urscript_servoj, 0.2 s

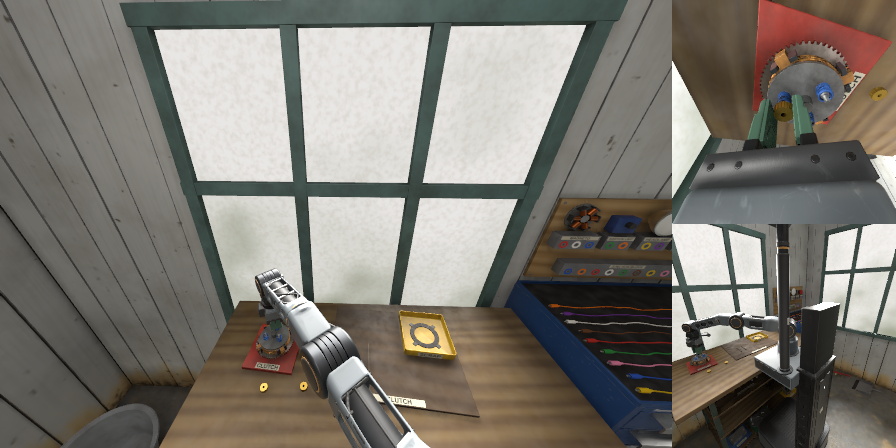R joints -38 75 29 0 75 -71, 573 403 98, 3 2 -100, -94 -33 -3, 22. Torso joints 574. Base. Camera 31 170 771, 89 3 -46, 4 -100 0
servoj([-0.6675, 1.3021, 0.4978, -0.0056, 1.3081, -1.2387])
rq_move(194)
set_torso([0.574])
set_base([0.000, 0.000, 0.0000])

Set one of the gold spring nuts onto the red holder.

servoj([-0.6666, 1.3145, 0.4805, -0.0010, 1.3086, -0.7338])
rq_move(254)
set_base([0.000, 0.000, 0.0004])
